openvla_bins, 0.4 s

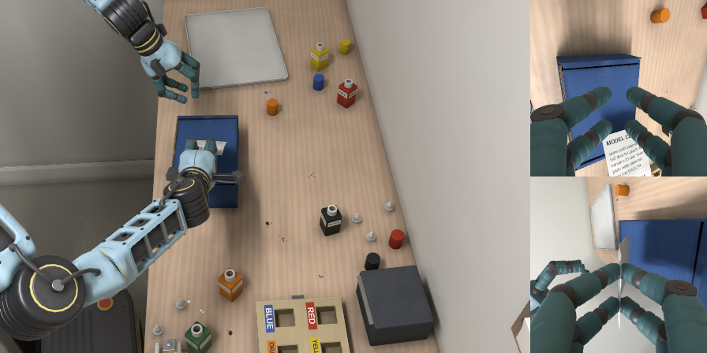R -121 -48 1233, 4 -42 91, -2 91 42, 0, tips 19 -4 131, 19 7 131, -19 6 130, -19 -5 130. L -166 -188 1339, 46 56 69, 88 -32 -34, 12, tips 19 14 131, 19 -14 131, -19 -14 131, -19 15 131. Base. Camera 1903, 0 -64 -77

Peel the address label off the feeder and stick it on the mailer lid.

124 113 163 126 125 125 1 128 128 128 128 128 128 128 128 128 128 128 128 128 129 129 128 128 128 28 128 128 128 128 128 128 128 128 128 128 128 128 128 128 128
